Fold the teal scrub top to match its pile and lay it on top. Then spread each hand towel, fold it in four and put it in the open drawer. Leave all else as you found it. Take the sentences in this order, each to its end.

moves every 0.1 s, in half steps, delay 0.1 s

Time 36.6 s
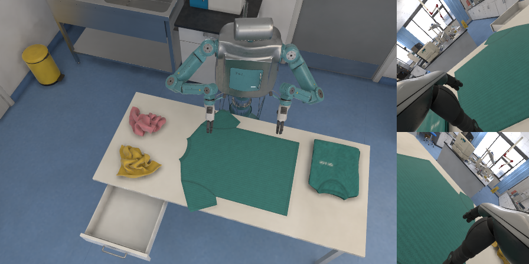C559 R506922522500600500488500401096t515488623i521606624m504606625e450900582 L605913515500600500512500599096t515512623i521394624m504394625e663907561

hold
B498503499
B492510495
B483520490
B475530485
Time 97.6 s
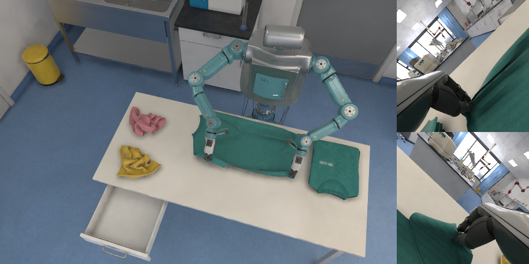C559 R504940475494598479472478407000t515537625i522549625m502547624e482879574 L626955454493597478528523593000t515464625i522449626m507450625e698887518

R514476544486500503500 L503494512484500504500
R512482544487500505500 L503496514485500506500
R513486546487500505500 L503496514483500506500
R514492544486500503500 L505498513483500506500e512510516
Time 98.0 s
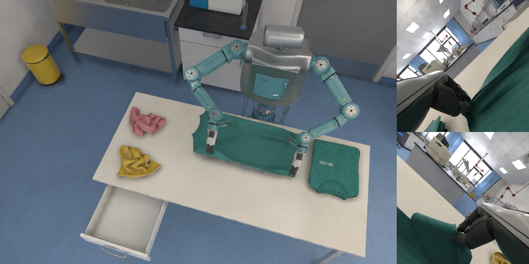C559 R506935484490595469473468409000t515537625i522549625m502547624e478880583 L626953456490594467527535590000t515463625i522449626m507450625e701890521

R514496544484500504500 L505500513484500504500
R512498544485500506500 L503498514484500504500
R512498544485500506500 L504500516485500506500
R512498544485500506500e493506532 L506498515483500506500
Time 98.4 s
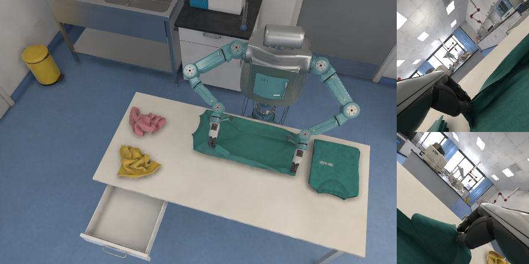C559 R509933492488591460474458413000t515537625i522549625m502547624e477882589 L627953458488590457526544586000t515463625i522449626m507450625e703892524

R515500546484500504500e493504532 L506500515483500506500
R514502544484500504500 L505500513484500504500
R512504544485500506500 L505500513484500504500
R514506542485500506500 L503502514485500506500
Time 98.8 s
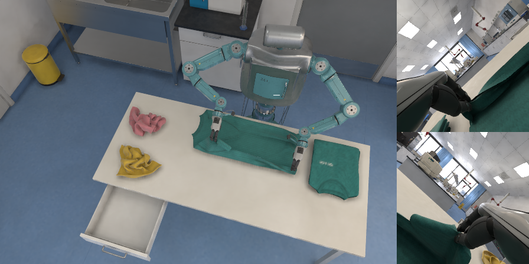C559 R512933503484584449475446419000t515537625i522549625m502547624e475884598 L628952462484583446524556579000t515463625i522449626m507450625e705895528

R514508542487500505500 L503504512485500506500
R512514542486500503500 L505504511486500503500
R512520542486500503500 L505504511486500503500
R511526540487500505500 L503506512486500503500
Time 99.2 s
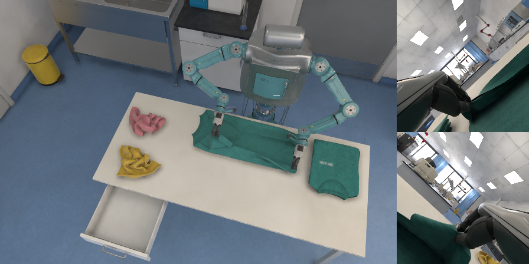C559 R514934510482579441477439424000t515537625i522550625m502547624e476887602 L629952463482577439522564574000t515463625i522449626m507450625e705898530

R513528540487500505500 L502508510487500505500
R513532540486500503500 L502508510487500505500
R511532539486500503500e508520508 L502506510486500503500
R507522523 L501504506490500502500
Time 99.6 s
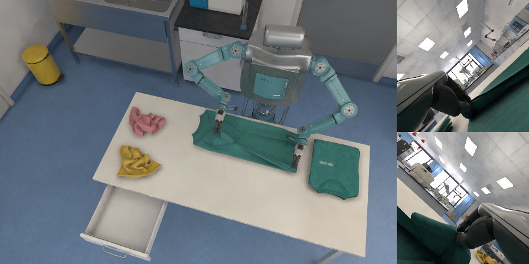C559 R517940519480572434479431431000t515537625i522550625m502547624e477891606 L629953465479570432520572567000t515463625i522449626m507450625e705901533

L500502502
hold
hold
hold
hold
